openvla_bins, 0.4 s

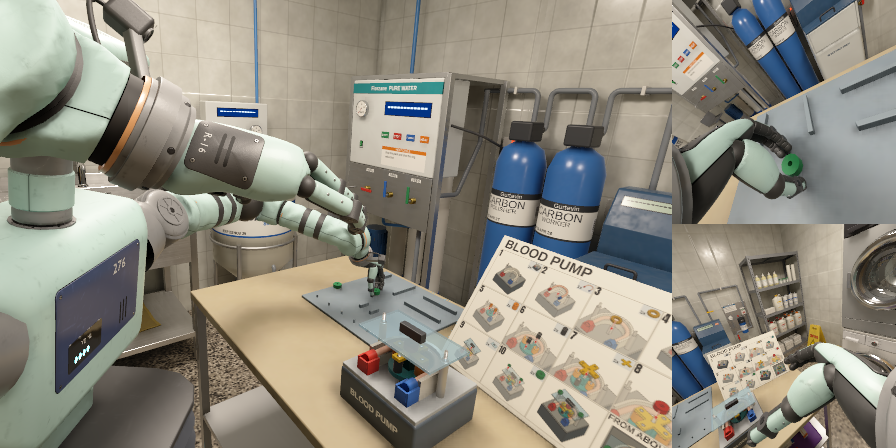R -32 -16 328, 19 32 93, 95 17 -25, 81, tips 13 -10 103, 18 89 104, 3 90 105. L 112 186 1137, 9 97 21, -44 23 -87, 36, tips 12 -15 105, 20 -63 105, 5 -64 105. Base. Camera 516, 5 -96 -28

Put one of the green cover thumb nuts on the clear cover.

128 128 128 128 128 128 255 128 128 128 128 128 128 128 128 128 128 128 128 128 128 128 79 128 123 128 128 132 128 128 132 128 128 128 128
